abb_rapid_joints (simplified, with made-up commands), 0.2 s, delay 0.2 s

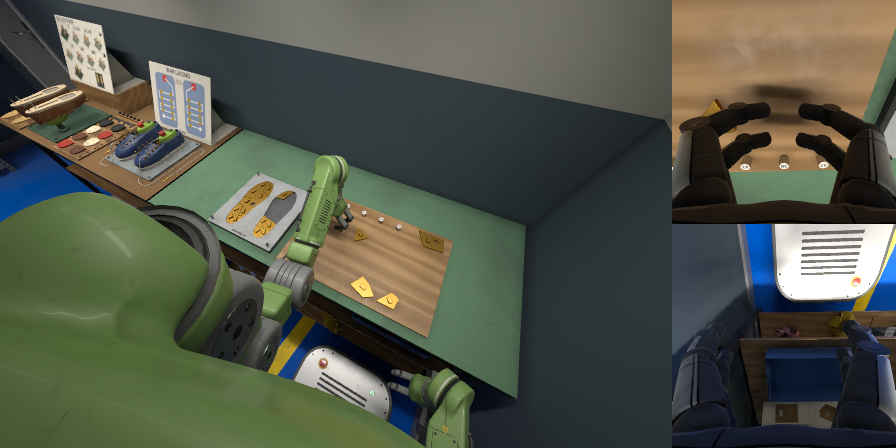R joints -5 -40 -1 126 148 102 63, 189 -188 686, 0 0 -100, 0 100 0, 126, tips 18 -74 147, 18 74 147, -18 74 147, -18 -74 147. L joints 8 -2 49 68 121 147 18, 519 259 867, 4 0 -100, 8 100 0, 27, tips 19 21 131, 18 -21 131, -18 -21 130, -18 22 131. Torso joints 696. Base. Head 27 54. Camera 96 33 1533, 52 26 -81, 46 -89 0
T_ROB_R: MoveAbsJ [-5.0,-39.8,-1.4,125.7,148.4,101.9,63.4], v10, fine, tool0;
T_ROB_R: g_MoveTo 126.1;
T_ROB_R: Set_thumb [18.4,-73.9,146.7];
T_ROB_R: Set_index [18.4,73.7,146.7];
T_ROB_R: Set_middle [-18.4,73.7,146.7];
T_ROB_R: Set_ring [-18.4,-73.7,146.7];
T_ROB_L: MoveAbsJ [8.3,-2.4,48.9,68.2,121.2,147.0,18.1], v10, fine, tool0;
T_ROB_L: g_MoveTo 27.0;
T_ROB_L: Set_thumb [18.6,21.5,130.8];
T_ROB_L: Set_index [18.4,-21.5,130.9];
T_ROB_L: Set_middle [-18.4,-21.4,130.4];
T_ROB_L: Set_ring [-18.4,21.5,130.6];
Set_torso [695.9];
Set_base [0.0,0.0,0.0];
Set_head [27.1,54.5];

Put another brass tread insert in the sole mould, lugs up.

T_ROB_R: MoveAbsJ [-5.0,-39.7,-1.5,125.3,148.6,101.3,63.6], v10, fine, tool0;
T_ROB_R: Set_index [18.4,73.6,146.7];
T_ROB_R: Set_middle [-18.4,73.6,146.7];
T_ROB_R: Set_ring [-18.4,-73.6,146.7];
T_ROB_L: MoveAbsJ [-3.4,2.5,47.3,62.6,126.0,141.8,9.3], v300, fine, tool0;
T_ROB_L: g_MoveTo 27.3;
T_ROB_L: Set_thumb [18.6,21.6,130.9];
T_ROB_L: Set_index [18.4,-21.0,130.7];
T_ROB_L: Set_middle [-18.4,-20.6,130.3];
T_ROB_L: Set_ring [-18.4,21.6,130.5];
Set_torso [698.3];
Set_base [0.0,-0.1,0.0];
